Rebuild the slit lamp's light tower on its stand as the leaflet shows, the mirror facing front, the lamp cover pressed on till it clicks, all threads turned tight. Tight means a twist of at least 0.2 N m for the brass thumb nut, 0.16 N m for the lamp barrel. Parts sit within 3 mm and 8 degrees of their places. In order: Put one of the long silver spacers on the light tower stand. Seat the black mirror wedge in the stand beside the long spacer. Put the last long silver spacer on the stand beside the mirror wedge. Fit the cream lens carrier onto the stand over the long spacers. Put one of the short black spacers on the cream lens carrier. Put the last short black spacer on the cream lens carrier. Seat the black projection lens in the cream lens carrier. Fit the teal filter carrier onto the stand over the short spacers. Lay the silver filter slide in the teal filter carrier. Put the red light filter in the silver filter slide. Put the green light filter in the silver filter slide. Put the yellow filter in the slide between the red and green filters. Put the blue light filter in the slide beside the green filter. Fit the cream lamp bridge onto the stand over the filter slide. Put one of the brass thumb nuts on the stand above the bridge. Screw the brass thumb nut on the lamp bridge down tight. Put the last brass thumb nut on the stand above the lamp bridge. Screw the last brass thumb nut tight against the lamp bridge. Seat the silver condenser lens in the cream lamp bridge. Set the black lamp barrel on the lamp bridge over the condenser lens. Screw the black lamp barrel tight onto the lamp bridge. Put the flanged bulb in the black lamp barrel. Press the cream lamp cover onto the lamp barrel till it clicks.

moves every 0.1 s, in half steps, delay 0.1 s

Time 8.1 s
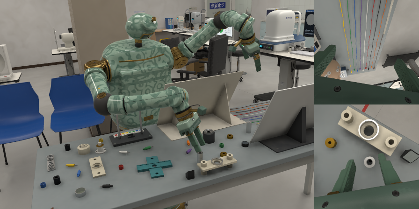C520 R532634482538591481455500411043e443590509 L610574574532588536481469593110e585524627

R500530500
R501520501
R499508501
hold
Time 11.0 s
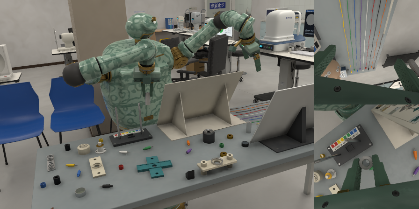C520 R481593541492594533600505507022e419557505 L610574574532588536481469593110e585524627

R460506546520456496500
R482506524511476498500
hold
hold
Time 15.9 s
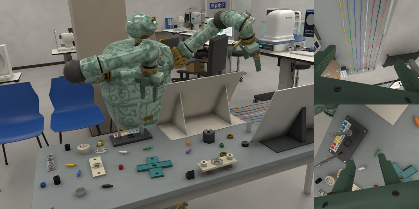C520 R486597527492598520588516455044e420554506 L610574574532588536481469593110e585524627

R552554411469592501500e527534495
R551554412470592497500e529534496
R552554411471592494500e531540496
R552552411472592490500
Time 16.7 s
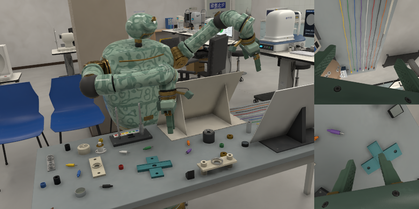C520 R507619491504599486475487404044e433569505 L610574574532588536481469593110e585524627

R553550412481590469500
R552548411482588465500e542534514
R550546415482584462500e547518514
R543538427485572465500e540514515
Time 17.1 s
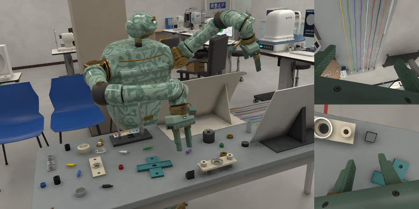C520 R518629472509595469421488440044e442578507 L610574574532588536481469593110e585524627

R530528449490550474500e532514512
R519516470493530483500e518508508
R508506488
hold
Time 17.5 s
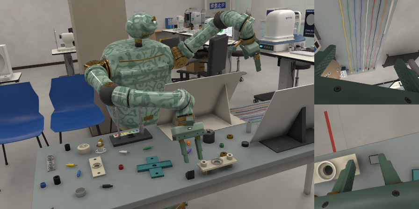C520 R524635463512591460405499470044e450580510 L610574574532588536481469593110e585524627

hold
hold
R492504499500502500500
R485508498
R480522496500502500500
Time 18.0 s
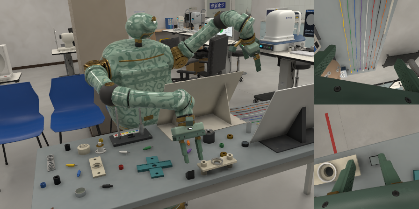C520 R523635463512591459405500470044e449580510 L611574574532588536481469593110e585524627

R482532495500502500500
R486540496
R494540500
R497530500
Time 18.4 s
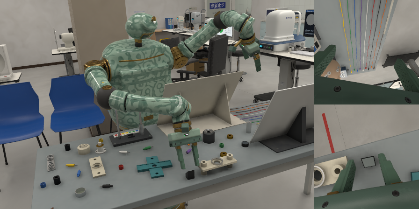C520 R520641462512591459404500472044e447583509 L610574574532588536481469593110e585524627

R499518501
R500508500
hold
hold
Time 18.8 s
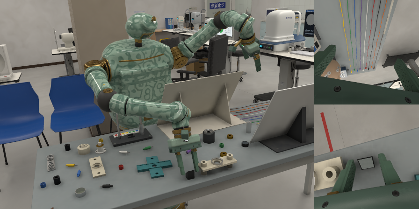C520 R519646462512591459404499472044e447586510 L610574574532588536481469593110e585524627

R500498503500500500460
R499498501500500500460
R499498501500500500468
hold
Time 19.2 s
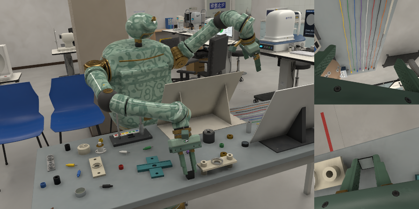C520 R519646462512591459404499472025e447586510 L610574574532588536481469593110e585524627

hold
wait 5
R500478503
R500454503
R499418501
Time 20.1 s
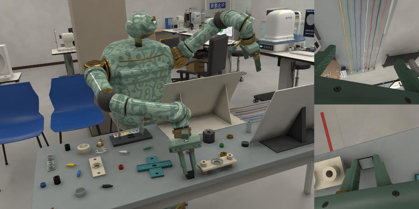C520 R520644462512591459404500472025e446584509 L610574574532588536481469593110e585524627

R499392501
R499376501
R499380501
R499408501
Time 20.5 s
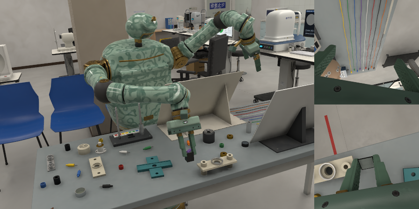C520 R520625462512590459404500471025e445574508 L610574574532588536481469593110e585524627

R499438501
R499470501
hold
R500498500
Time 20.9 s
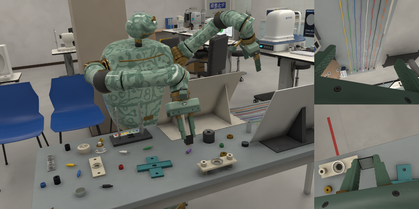C520 R519611462512591459404500471025e446566508 L610574574532588536481469593110e585524627

hold
hold
B498504497
B495510490
